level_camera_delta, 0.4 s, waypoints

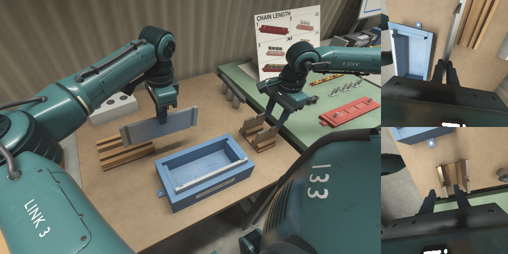R 280 434 457, 0 100 0, -44 0 90, 44. L -75 385 401, -4 100 -1, -44 -1 90, 10. Base. Camera 572, 1 72 69, 100 -2 0

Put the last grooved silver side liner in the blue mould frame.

R500500499500500500500 L593510465499501501490 B500500500
